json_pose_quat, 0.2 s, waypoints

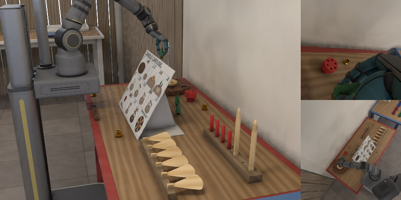R 513 71 229, 0 0 -100, 56 -83 0, 14, tips 13 26 104, 20 52 105, 5 53 105. Base. Camera 45 -1600 594, 22 92 -34, 97 -24 -2
{"arm": {"position": [0.513, 0.071, 0.229], "rotation": [0.000, -0.956, -0.293, 0.002], "gripper": 0.014, "thumb": [0.013, 0.026, 0.104], "index": [0.020, 0.052, 0.105], "middle": [0.005, 0.053, 0.105]}, "base": [0.000, 0.000, 0.000]}

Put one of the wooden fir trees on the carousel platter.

{"arm": {"position": [0.526, 0.115, 0.184], "rotation": [0.000, -0.962, -0.272, 0.002], "gripper": 0.000, "thumb": [0.014, 0.035, 0.102], "index": [0.020, 0.049, 0.104], "middle": [0.005, 0.046, 0.103]}}
